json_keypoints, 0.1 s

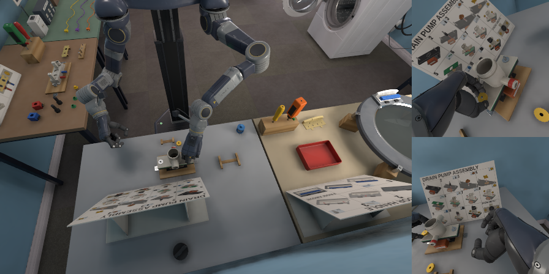R 488 -258 150, 28 68 -68, 93 -38 0, 16, tips 18 25 106, 17 69 108, 6 43 74, -10 40 66, -21 39 60. L 581 0 85, 0 0 -100, -85 52 0, 16, tips 18 -31 124, 23 -62 126, 5 -61 125, -10 -42 56, -22 -42 51. Base. Camera 939 -21 863, -49 13 -86, 21 98 3
{"right": {"points": [454.4, -339.4, 232.1, 470.9, -251.2, 150.4, 504.4, -264.9, 150.4], "thumb": [17.5, 25.0, 106.4], "index": [17.1, 68.9, 107.9], "middle": [6.2, 43.4, 74.0], "ring": [-9.6, 40.4, 65.7], "little": [-21.4, 39.2, 59.5]}, "left": {"points": [580.7, 0.5, 205.2, 565.8, 9.7, 85.1, 596.5, -9.2, 85.3], "thumb": [18.1, -30.7, 124.1], "index": [23.2, -62.3, 126.0], "middle": [4.6, -61.3, 124.9], "ring": [-10.1, -42.4, 55.9], "little": [-22.0, -41.8, 50.7]}, "base": [0.0, 0.0, 0.000]}

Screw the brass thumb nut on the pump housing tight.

{"right": {"points": [454.3, -339.2, 232.3, 470.6, -250.9, 150.6, 504.4, -264.7, 150.5], "thumb": [17.4, 25.0, 106.7], "index": [17.1, 68.8, 108.0], "middle": [6.2, 43.5, 73.7], "ring": [-9.7, 40.3, 65.5], "little": [-21.2, 39.2, 59.5]}, "left": {"points": [581.1, 1.1, 206.2, 566.0, 10.6, 86.1, 597.4, -8.8, 86.3], "thumb": [18.2, -29.1, 124.2], "index": [23.3, -63.9, 126.0], "middle": [4.7, -62.8, 124.9], "ring": [-10.6, -41.9, 56.5], "little": [-21.4, -41.4, 50.9]}, "base": [0.1, 0.0, 0.000]}
